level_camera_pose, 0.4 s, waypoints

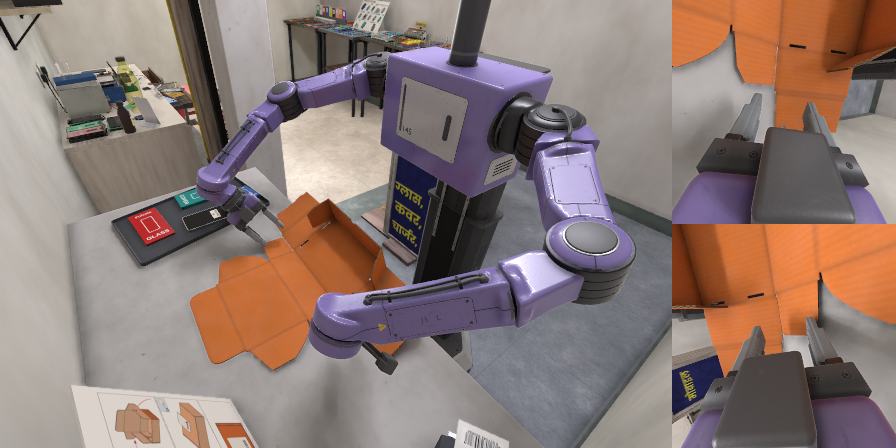R -185 624 731, 66 75 -9, -69 56 -46, 60. L 38 579 399, 16 81 56, 79 -45 41, 60. Base. Camera 1465, 0 63 78, 100 0 0
R454656433566575491431556454060 L510645350516581556579455541060 B500500500

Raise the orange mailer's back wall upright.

L504655355518574565569444546060
